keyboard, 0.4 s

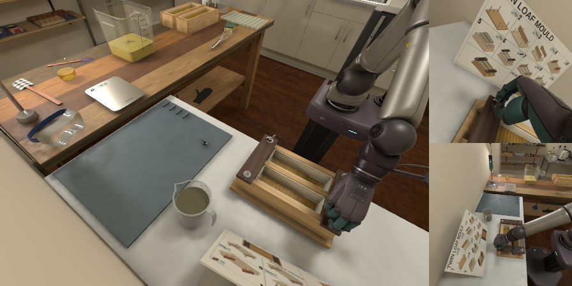R 340 509 193, 1 100 1, -57 1 -82, 7, tips 14 35 124, 23 56 125, 6 57 125, -10 43 56, -22 42 51. Base. Camera 625, 4 76 65, 100 -5 0

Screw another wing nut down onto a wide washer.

> r1 s1 e5 x7
